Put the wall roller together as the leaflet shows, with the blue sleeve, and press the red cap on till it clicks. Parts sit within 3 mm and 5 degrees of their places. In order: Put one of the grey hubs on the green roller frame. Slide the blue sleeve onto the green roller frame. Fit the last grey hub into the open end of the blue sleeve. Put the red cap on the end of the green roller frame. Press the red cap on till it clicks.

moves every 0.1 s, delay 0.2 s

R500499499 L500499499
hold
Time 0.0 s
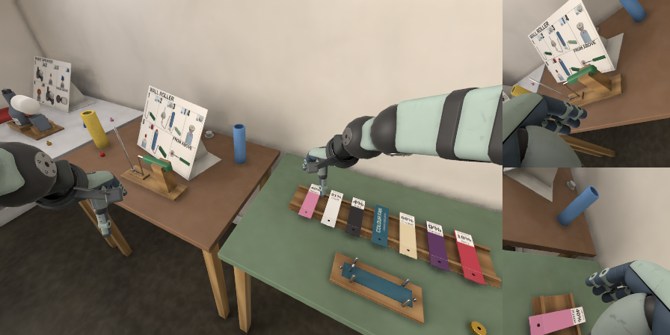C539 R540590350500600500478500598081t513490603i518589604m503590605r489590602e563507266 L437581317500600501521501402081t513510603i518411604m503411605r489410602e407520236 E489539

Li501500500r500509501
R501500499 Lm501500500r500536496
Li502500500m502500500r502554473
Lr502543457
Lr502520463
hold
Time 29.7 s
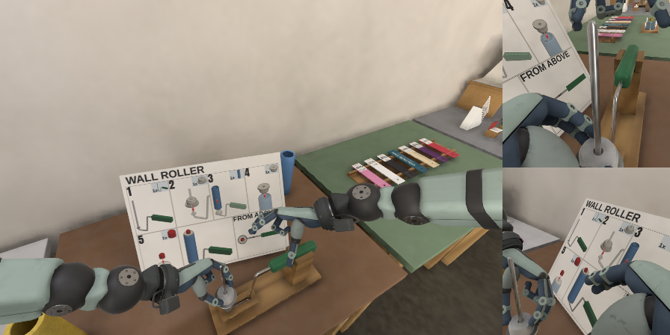C539 R513602312448570451426492567081t513489603i520589604m505590605r491534556e598530280 L488626298564573476467498406029t512483605i519443604m505440605r492463547e396550262 E489539

L499523499
L500515499
L500508499
hold
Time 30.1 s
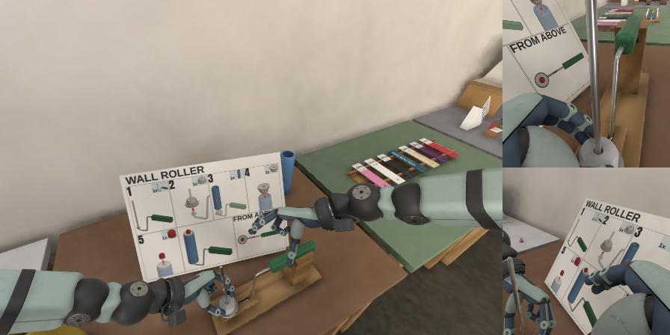C540 R513602312448570451426492567081t513489603i520589604m505590605r491534556e598530280 L488639298565573477467499406029t513483605i519443604m505440605r492463547e396561267 E489539

hold
Rt500501500i500496501m500499500 Lt500492499m500506499
Rt500504501i500494501m500496500 Lt500497500i500501500m500502500
Rt500504501m500495500 L499499499t500501500i500499500m500500499
Rt500505501m500495500 Lm500499500
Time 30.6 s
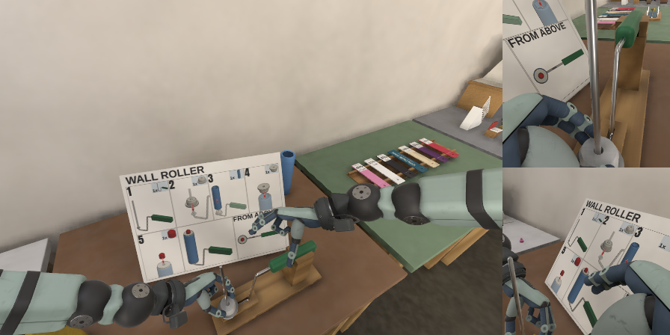C539 R513602312448570451426492567081t513490603i520586605m505589605r491534556e598530280 L488640299565573477467499405029t513483605i519443604m505440606r492463547e396562268 E489539

Rt500506501i500499500m500499500 Li500499500
Rt500502500i500501500m500499500 L500499499t500501500i500499500m500499500
Ri500501500m500499500 Lt500502500i500497500m500498500
Lt500506500i500494501m500494500r500501502
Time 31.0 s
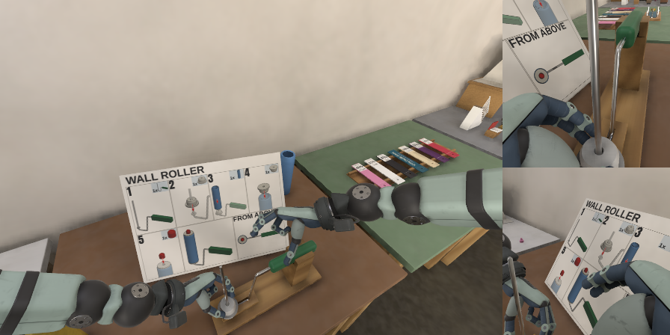C539 R513602312448570451426492567074t513497605i520583605m505584605r491534556e598530280 L488640299565573477467499405032t513484605i519441605m505438606r492463547e396562268 E489539

Ri500499500 Lt500507500i500491501m500492500r500502505
Lr500502505
Li500495500r500502505
Lr500501504
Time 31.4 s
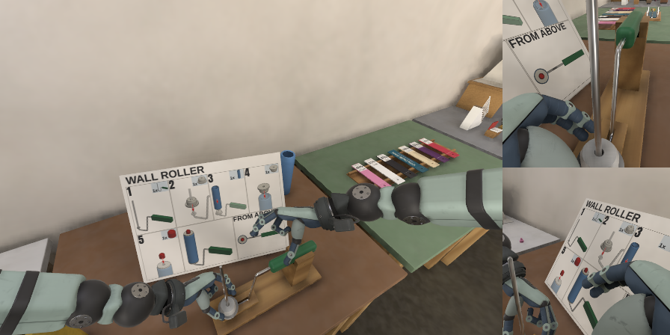C539 R513602312448570451426492567075t513496604i520583605m505583605r491534556e598530280 L488640299565573477467499405045t513490605i520434606m505432606r492465550e396562268 E489539

hold
L499499499r500500502
R501499499 L499498499
R505497506500502500500 L498497500
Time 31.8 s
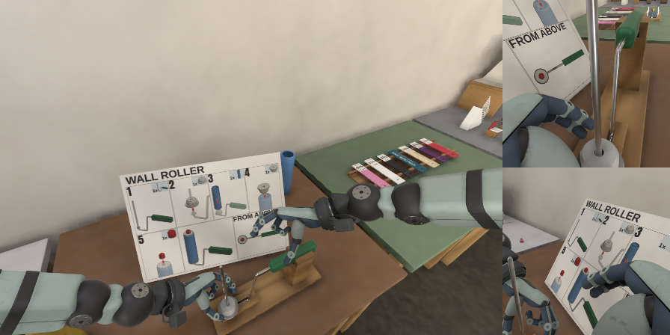C539 R513602312448570451426492567075t513496604i520583605m505583605r491534556e598530280 L488640299565573477467499405049t513492605i520430605m505430606r492466554e396562268 E489539

R511495515500504501500 L496495500
R518493524500505501500 L493492502e494496492
R524490532500507500500 L491489503
R526489536499509500500 L489487503
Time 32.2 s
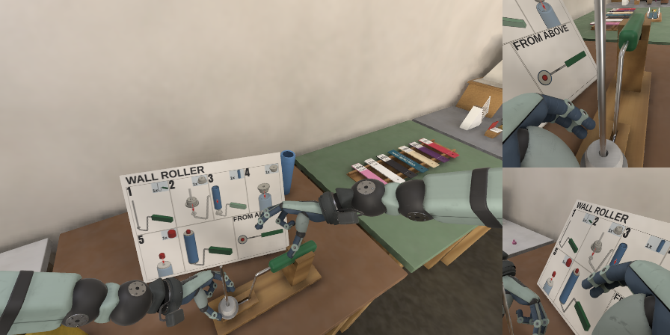C539 R516600317445569453429491570075t513496604i520583605m505583605r491534556e599531280 L487638299565573477467499405049t513492605i520430605m505430606r492466555e396561267 E489539

R526489537499510500500 L489486503500501499500
R526488539499511500500 L489486503500501498500
R525488539499512499500 L490487502501501498500
R524489539500512499500 L490486501501501498500
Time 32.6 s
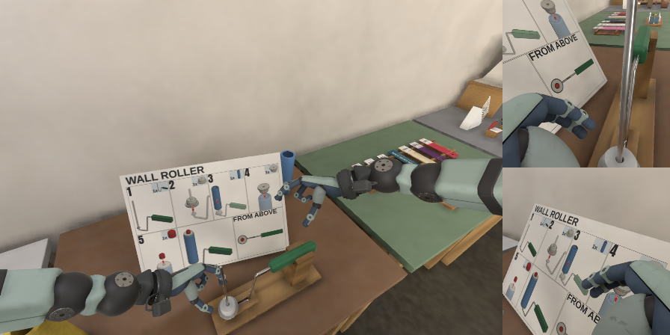C539 R527595334439569461440492579075t513496604i520583605m505583605r491534556e602533279 L482633301565572476467499406049t513492605i520430605m505430606r492466555e392558261 E489539

R523489540500512500500 L490486501501501498500
R521490542499513500500 L491486500501501498500
R519491543499513499500 L492486500501501498500
R516492543499513499500 L492486500501501497500
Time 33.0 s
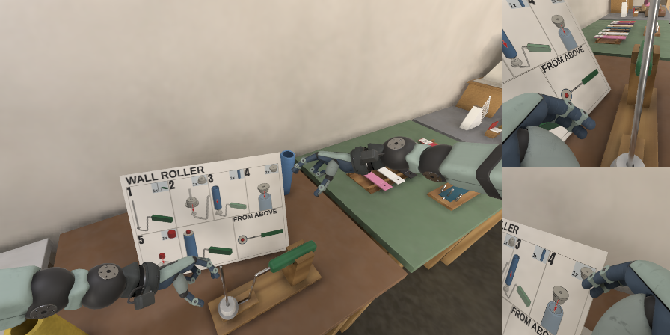C539 R537590353433569472455493589075t513496604i520583605m505583605r491534556e602535281 L478627302567570477466502406049t513492605i520430605m505430606r492466555e389556255 E489539

R514494544499514499500 L491485499501501497500
R511497545499514499500 L491484499501501498500
R508499546499514499500 L492484498502501498500
R504504545499514499500 L492484498502501498500
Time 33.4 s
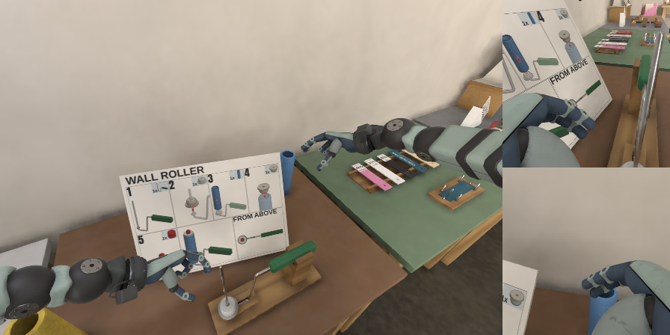C540 R544588374430569484474496597075t513496604i520583605m505583605r491534556e599538288 L474620302569568477464504407049t513492605i520430605m505430606r492466555e387555249 E489539

R500508545499514499500 L491482498501501497500
R496514539499514499500 L491481498501502497500
R492520528499513499500 L491482498
R491522516499509499500 L493484498501501499500
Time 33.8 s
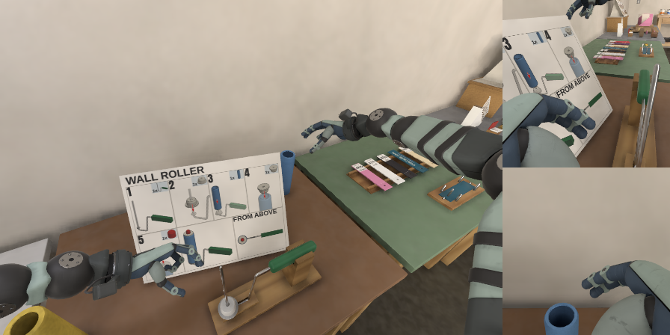C540 R545590395428570497495499600075t513496604i520583605m505583605r491534556e590544299 L470613301571566477463508407049t513492605i520430605m505430606r492466555e384554242 E489539

R491520505500505499500 L495488498501500499500
R495512500
L500498499
hold
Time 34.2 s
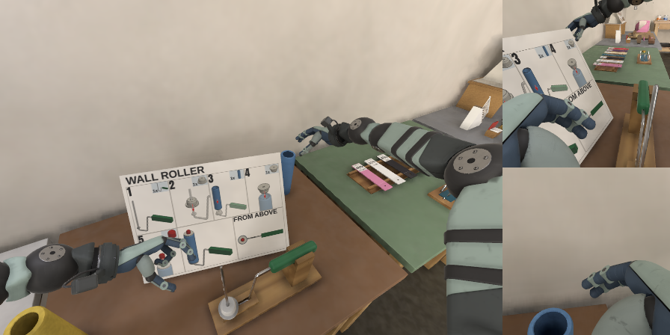C540 R541599401429571504506500600075t513496604i520583605m505583605r491534556e583549305 L468607301572565477462510408049t513492605i520430605m505430606r492466555e383553236 E489539

hold
R500499498
hold
R498502499t500504500i500497500m500497500
R493510502t500503500i500499500m500499500
R488517504t500507501i500497500m500497500r500500499
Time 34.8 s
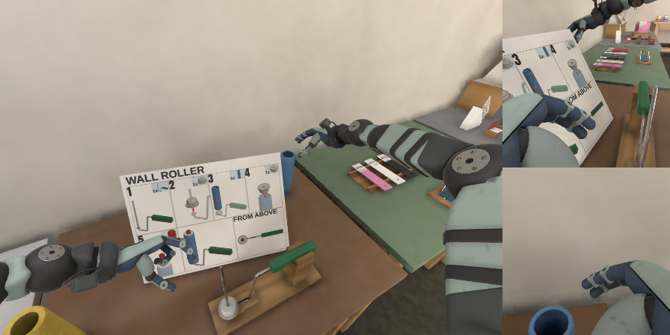C540 R541600402429571505506500600074t513496604i520582605m505583605r491534556e583549305 L468607301572565477462510408049t513492605i520430605m505430606r492466555e383553236 E489539

R486522504t500501500r501500500
R486522502t500503500i500499500r501500500
R490518500t500508500i500497500m500496500r500500499
R494512499t500499500i500499500m500499500r499500500 L500499498
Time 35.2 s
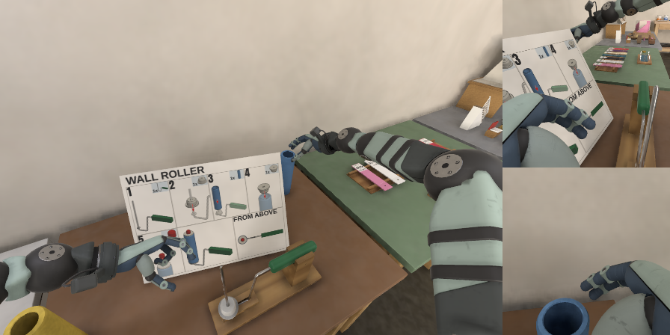C540 R535608403429571504506500600066t513501605i520579605m505580605r492534555e580553308 L468607301572565477462510408049t513492605i520430605m505430606r492466555e383553236 E489539

R498505499
Ri500501500r500500501
hold
hold
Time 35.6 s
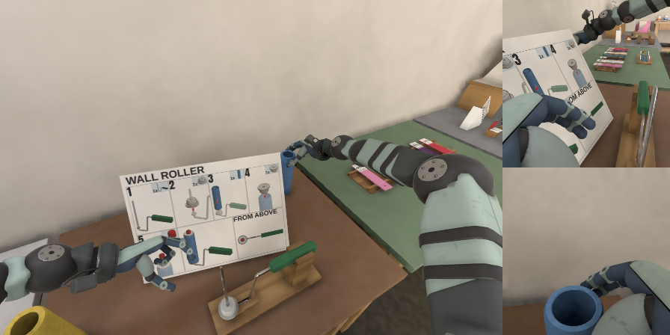C540 R533613404429571505506500600065t513501605i520578605m505579605r491534555e578557310 L468607301572565477462510408049t513492605i520430605m505430606r492466555e383553236 E489539

Rt500502500i500498500m500497500
Rt500506500i500494500m500494500
Rt500509500i500491500m500491500
Rt500510500i500489500m500489500
Rt500502500i500498500m500496500
Rt500504500i500499500m500499500r500500499
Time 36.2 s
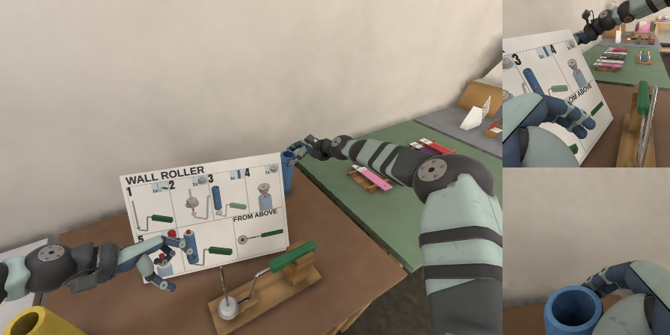C540 R533613404429571505506500600052t513507605i520571605m505572605r492534556e578557310 L468607301572565477462510408049t513492605i520430605m505430606r492466555e383553236 E489539

Rt500510499i500497499m500498499r500500497
Rt501514499i500494500m500495499
R500495499
R500484499t501514498i499491499m500491498r500500498 L499499499501500500500
R500472497500498499500i499490499m500491499r500500498 L498498499
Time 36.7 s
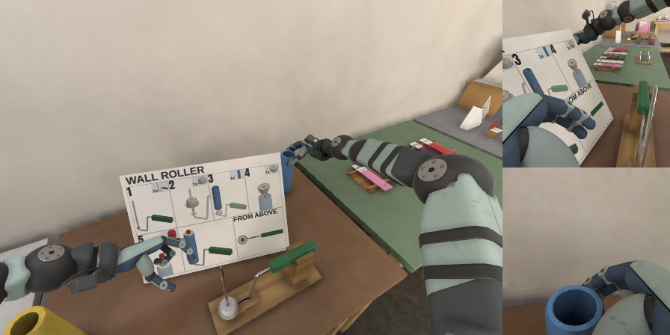C540 R533613404429571505506500600046t513510605i520569605m505569605r492534553e578557310 L468607301572565477462510408049t513492605i520430605m505430606r492466555e383553236 E489539

R502461493499495496500i499491499r500500498 L497498498502500500500
R506455488498492495500t501515498m500493499r500500498 L496498498
R508453481498489495500 L496498498502501500500
R509457476498488495500r500500498 L496498499502501500500
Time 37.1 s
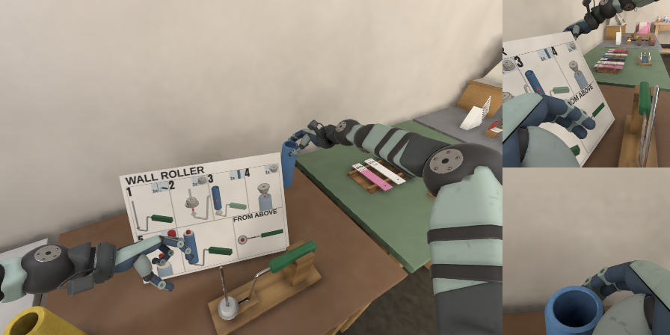C540 R534599402432573500501501600045t513510604i520568605m505568605r492534551e578551307 L467606301572566479462511408049t513492605i520430605m505430606r492466555e382554234 E489539

R508459470499487496500 L496498499502500499500
R505464465499486497500 L496499499502500499500
R501466462498485497500r500501499 L497498499502500500500
R498468460498485498500 L496498499502500500500
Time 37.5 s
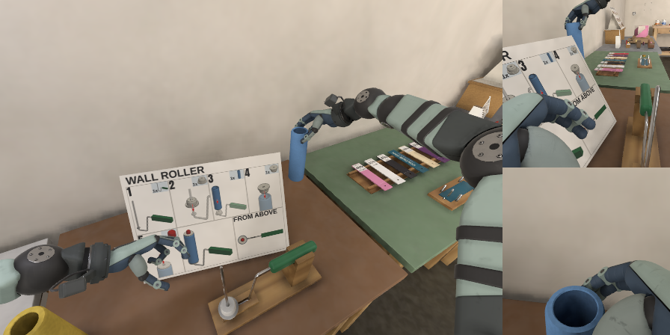C540 R538581390438578487483503598045t513510604i520568605m505568605r492534549e581540301 L465606301573566480462514409049t513492605i520430605m505430606r492466555e381555232 E489539

R494472459499485498500 L496498499502500500500
R491474457499485499500 L497498499503500500500
R487476457498485499500r500501499 L497498498
R484478457498485499500 L497499498502500500500
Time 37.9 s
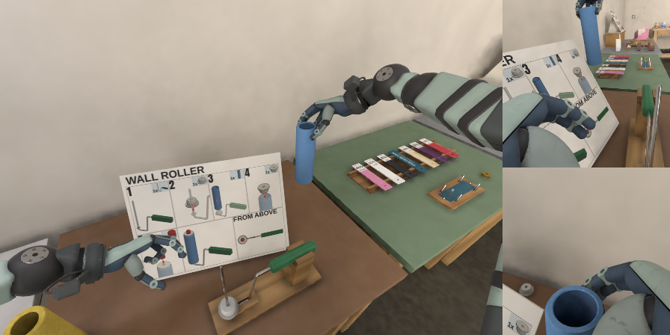C540 R537569372446580472461506592045t513510604i520568605m505568605r492535548e585531292 L463605301573566482462517409049t513492605i520430605m505430606r492466555e381556231 E489539

R481480457499484500500 L497499499502501500500e497507497
R479482457499484500500 L497498499502501500500e498507498
R476483458498485500500 L496498499502500500500e499502497
R474484459498485501500 L497498499
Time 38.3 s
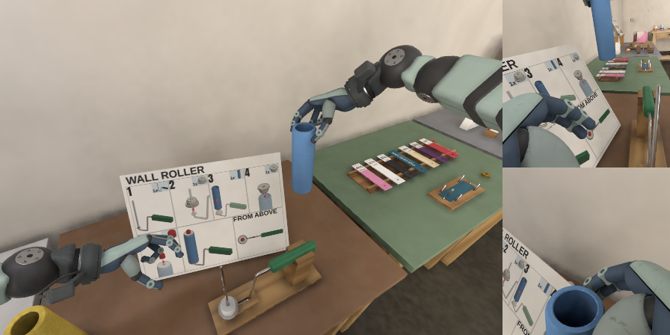C539 R530560353455579459441508580045t513510604i520568605m505568605r492536547e587524283 L462605301572567483461520410049t513492605i520430605m505430606r492466555e380558229 E489539

R473485459499485501500 L497498499502500500500
R473486460499485501500 L497499499502500500500
R471486460498485502500 L497499499502500500500
R470488462498485502500 L498499499502500500500
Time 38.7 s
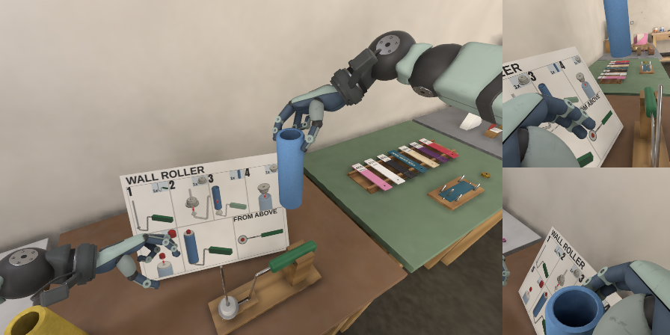C539 R519553334466578448424509565045t513510604i520568605m505568605r492536547e588521278 L460604301572567486461523411049t513492605i520430605m505430606r492466555e379559227 E489539

R468489463499484502500 L498498499502500500500
R468490463498484503500 L497498499502500500500
R468491463498483504500 L497498499502500500500
R469493466498483504500 L497498499502500500500
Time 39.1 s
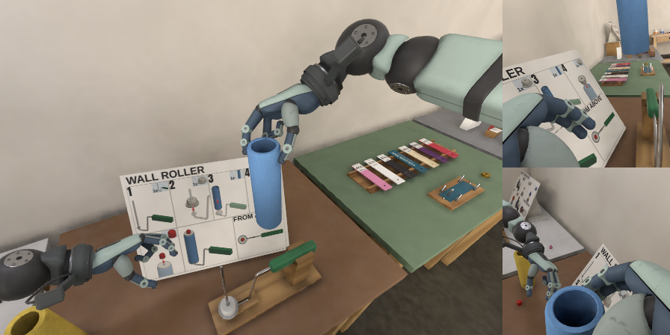C539 R506548317477577440411509544045t513510604i520568605m505568605r492536547e586520278 L459604301572568488461525411049t513492605i520430605m505430606r492466555e379560226 E489539

R473496471498483504500 L497498499502500500500
R477499475497483504500 L497498499
R483503481497484504500 L497498499501500500500
R488507487498486504500 L498498499502501500500
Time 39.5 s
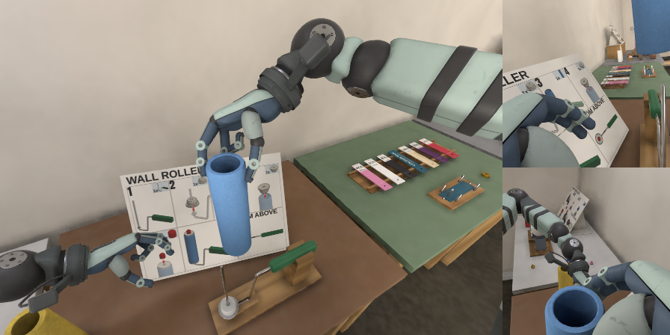C539 R493546303491574433402505519045t513510604i520568605m505568605r492536547e580522285 L457603301573568490461528412049t513492605i520430605m505430606r492466555e379562224 E489539

R495509494499491503500 L499499499
R499509497499495502500 L500499499
hold
R502501498
